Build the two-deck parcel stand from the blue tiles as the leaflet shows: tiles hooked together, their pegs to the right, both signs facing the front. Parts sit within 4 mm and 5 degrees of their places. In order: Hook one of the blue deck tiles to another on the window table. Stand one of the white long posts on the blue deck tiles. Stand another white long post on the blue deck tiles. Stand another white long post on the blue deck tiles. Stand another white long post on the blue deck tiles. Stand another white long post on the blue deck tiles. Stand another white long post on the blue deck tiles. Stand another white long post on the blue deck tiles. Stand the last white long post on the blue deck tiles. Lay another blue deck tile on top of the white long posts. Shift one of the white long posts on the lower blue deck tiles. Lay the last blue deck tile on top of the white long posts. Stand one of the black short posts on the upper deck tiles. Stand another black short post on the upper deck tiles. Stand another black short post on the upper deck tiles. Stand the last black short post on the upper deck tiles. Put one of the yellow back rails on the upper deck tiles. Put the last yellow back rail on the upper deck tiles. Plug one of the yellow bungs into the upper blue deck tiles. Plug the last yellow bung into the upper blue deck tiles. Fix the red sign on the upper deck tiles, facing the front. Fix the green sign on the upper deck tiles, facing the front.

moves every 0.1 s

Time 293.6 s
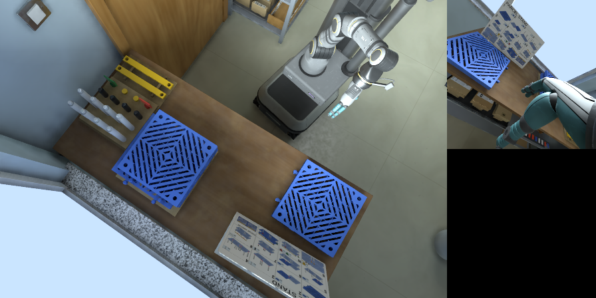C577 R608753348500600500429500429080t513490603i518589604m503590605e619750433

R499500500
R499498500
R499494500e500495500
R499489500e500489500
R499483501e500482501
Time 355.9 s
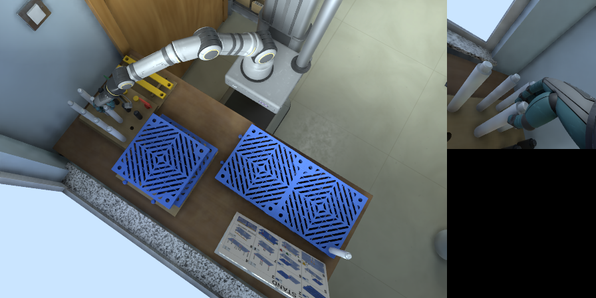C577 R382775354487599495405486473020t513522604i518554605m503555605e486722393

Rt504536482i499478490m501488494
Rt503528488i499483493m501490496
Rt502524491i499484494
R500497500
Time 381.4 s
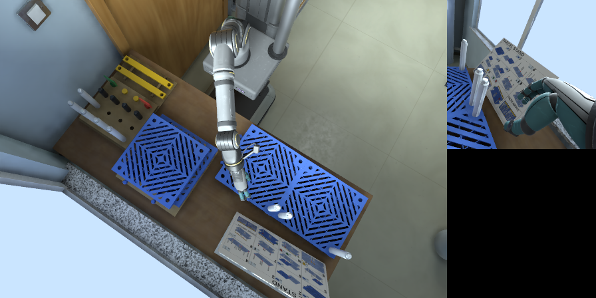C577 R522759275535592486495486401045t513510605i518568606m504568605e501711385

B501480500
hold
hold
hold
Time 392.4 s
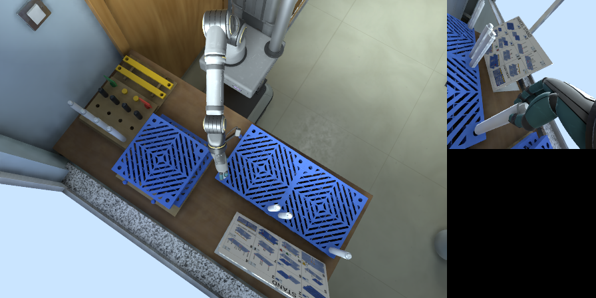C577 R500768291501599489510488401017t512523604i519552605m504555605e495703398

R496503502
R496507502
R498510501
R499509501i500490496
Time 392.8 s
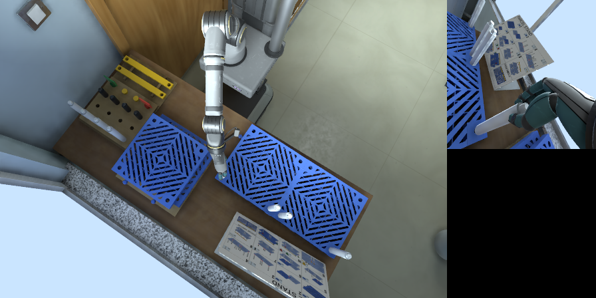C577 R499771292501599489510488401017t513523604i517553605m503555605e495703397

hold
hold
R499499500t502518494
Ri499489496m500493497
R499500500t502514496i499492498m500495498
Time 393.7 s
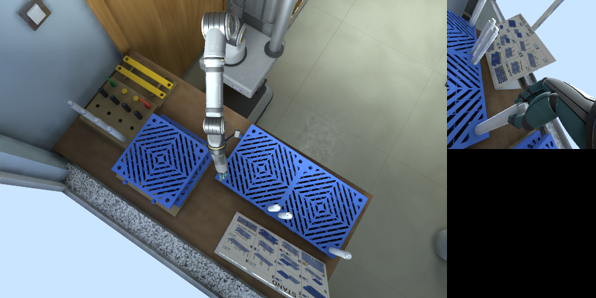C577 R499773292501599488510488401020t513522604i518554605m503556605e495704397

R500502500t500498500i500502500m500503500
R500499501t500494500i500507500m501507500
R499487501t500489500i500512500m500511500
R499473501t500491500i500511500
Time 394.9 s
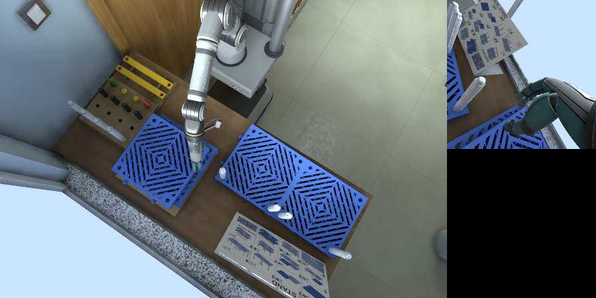C577 R475759300500600491488491401044t513511604i518567605m503568605e494699406

R433499525502518499500
R434500525502518499500
R433500525502518500500
R433500526502519500500
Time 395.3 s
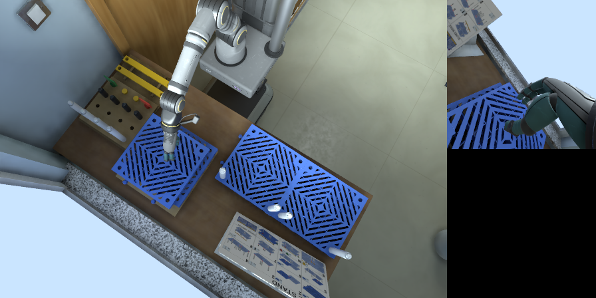C577 R452759309500600493467493406044t513511604i518567605m503568605e491699407

R434500525502519500500
R434499525502519499500
R434500525502518499500
R433500525502518499500
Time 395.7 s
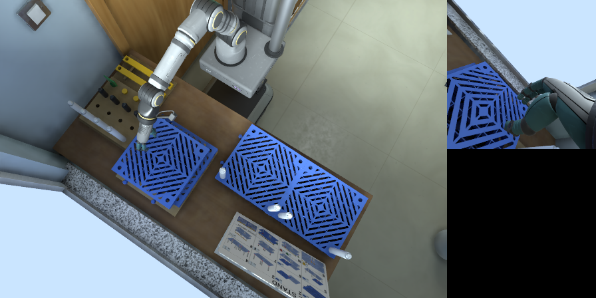C577 R429759317499600496447496415044t513511604i518567605m503568605e486701406

R434500525502518500500
R434500525502518500500
R434500525502518500500
R435501525502517500500
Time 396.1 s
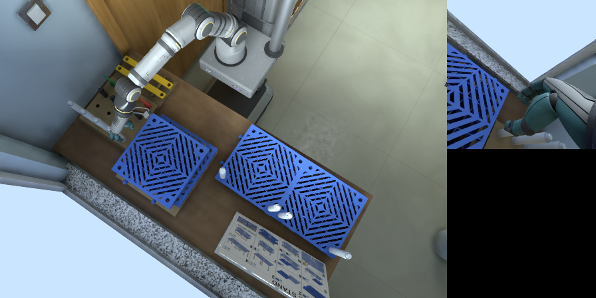C577 R406759326500600498430499429044t513511604i518567605m503568605e478707402

R443510522501515500500
R454519517501512500500
R471528511
R485529505500504500500
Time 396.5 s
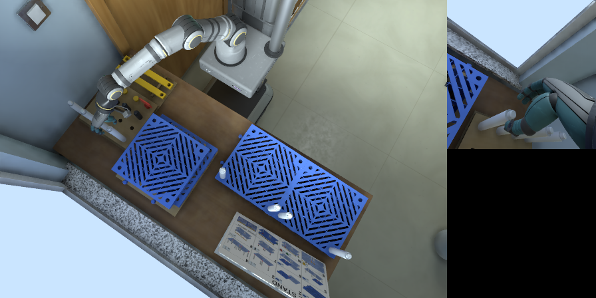C577 R389764332500600500420500440044t513511604i518567605m503568605e469716399

R495521502
hold
hold
R500500500
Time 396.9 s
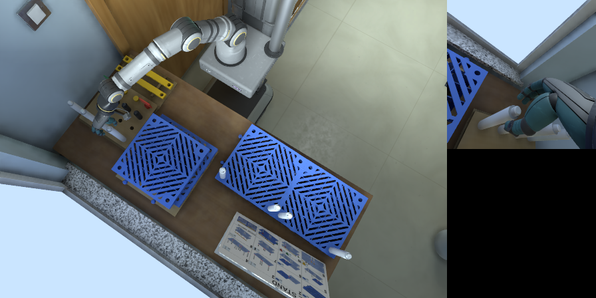C577 R388770332500600500419500441044t513511604i518567605m503568605e469717399

hold
R500501500t500504500i499497500m500497500
R500505501t500509500i499492500m500491500
R499511501t500513500i500488500m500488500
R499514501t500511500i500488500m500488500
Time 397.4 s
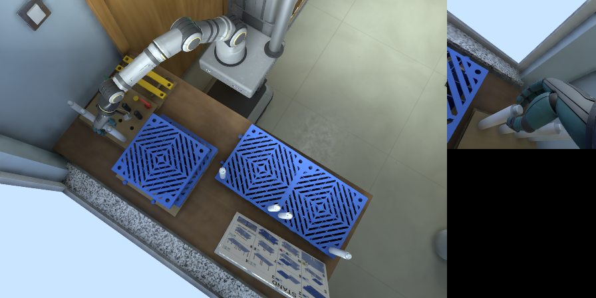C577 R388772333500600500419500441026t513520604i518559605m503559606e468717399

R499515500t500509500i500495500m500494500
R500510500t500503500i500495500m500494500
Rt501506499i500495499m500498499
Rt502520493i499486495m500493497
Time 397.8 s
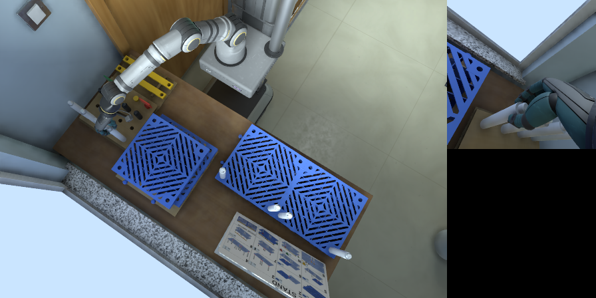C577 R388775333500600500419500441019t513523605i518554606m503555606e468717398

Rt504532485i499479491m500490495
Ri499481491
Rt503530486i499479491m501488495
Rt503528487i498480492
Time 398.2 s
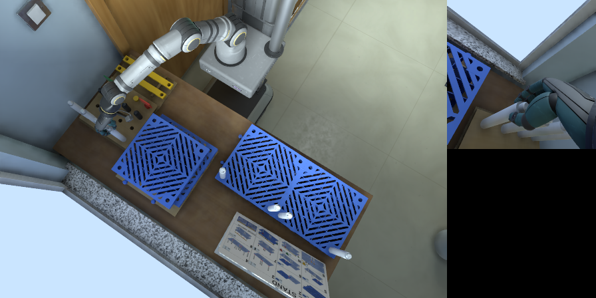C577 R388775333500600500419500441015t513525604i520553605m503555605e468717398

R499498500t502527488i498481492
R499487500t502525490i496484494m501489496
R499473500t502523491i498485494m501490496
R500455500t502521492i498486495
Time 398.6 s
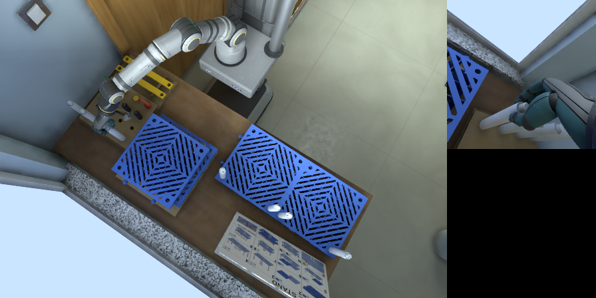C577 R388772332500600500419500441016t513525604i518553605m503555605e468717399

R503444501500499500500t502520493i499486495m501491497
R511442501500496500500t502518494i498487496
R522448502500493500500i498488496
R538464502500487500500t502518494
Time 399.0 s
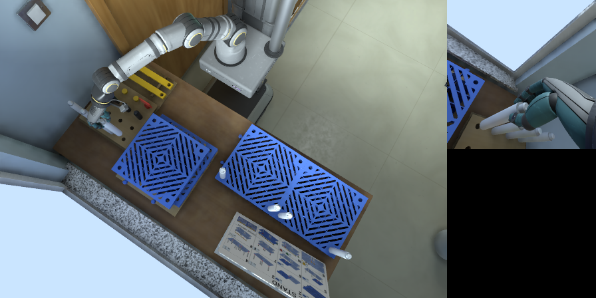C577 R392751333500600500422500437017t513524604i519553605m503555606e470714400

R552478503500482500500t502517494i498489496m500492497
R562491503500478500500
R565496504500477500500
R565499503501477500500t502519494i499488496m501492497
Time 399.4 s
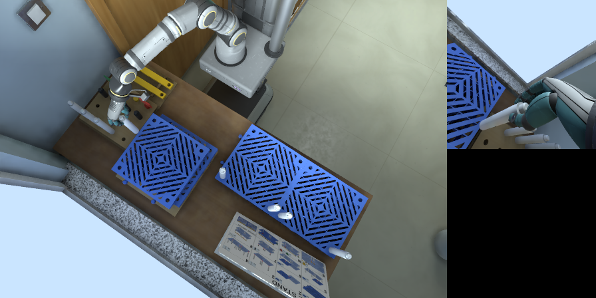C577 R413748334499600499440499420017t513524604i518553605m503554605e482702410

R563500503501477499500t502520493i499487495
R562500503501476499500m501491497
R560500503500476499500
R560500503500476499500t502521493
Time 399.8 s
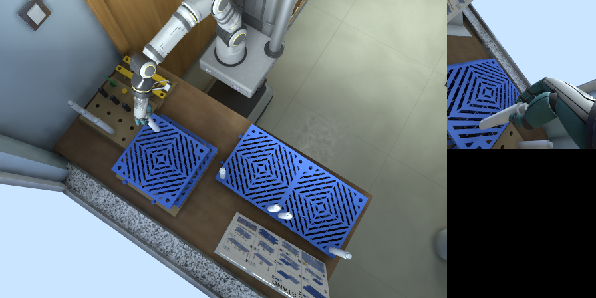C577 R434748336499600500465499406016t513524604i518553605m503554606e492695418

R559500503500476499500
R558500503500476499500
R557500503500476499500t502520493
R557500503500476499500
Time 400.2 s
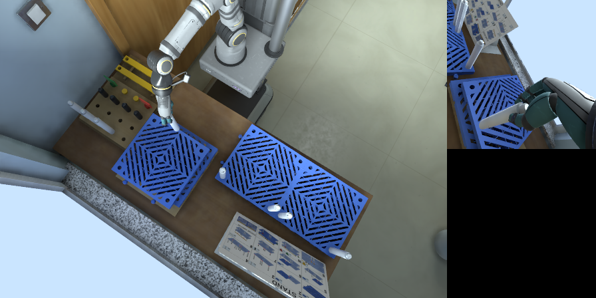C577 R454748337499600499492499400016t513524604i518553605m503554606e501693424

R557500502501476499500t502519494i499488496m501492497
R558500502501476499500
R557500503501476499500
R558500503500476499500
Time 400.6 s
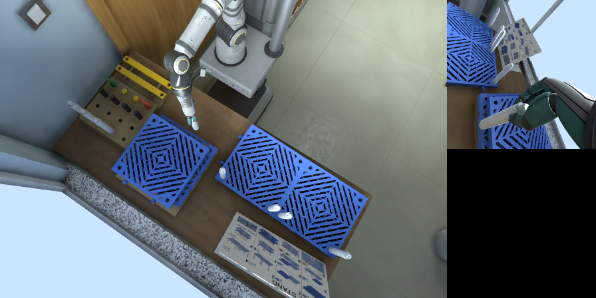C577 R474748338499600500521500402017t513524604i517553605m503554606e507692428

R558500503500476499500
R558500503500476499500
R559499503500477500500
R560499503500477500500t501518494i500489496
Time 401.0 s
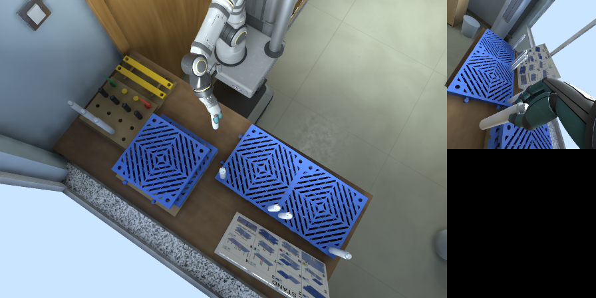C577 R495748340499600500547500412017t513524604i517553605m503554606e511692432

R561499503500477499500
R562500503500476499500e507501502
R562502503500476499500
R562509503500477500500t501519494
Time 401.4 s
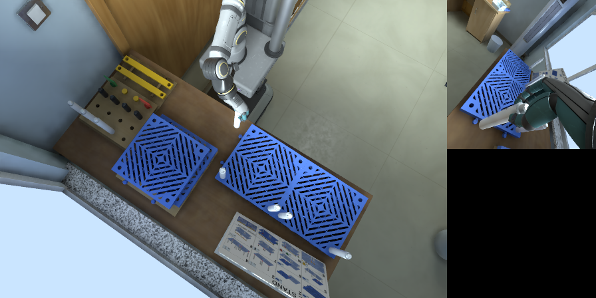C577 R517748341499600500570500429017t513524604i518552605m503554606e514693433

R558519503500480499500
R547534502500484499500
R533545502500489499500
R517546501500494500500
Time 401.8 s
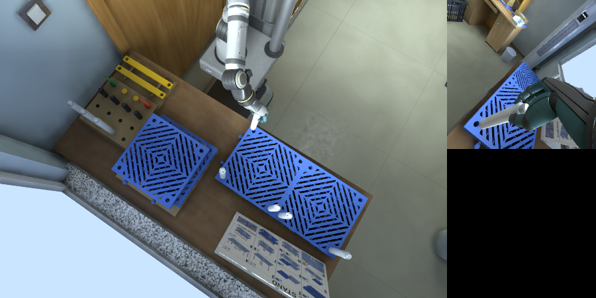C577 R533760342500600500582500443017t512524604i518552605m503554606e512692430

R507538501500497500500
R501523500500499500500
hold
hold
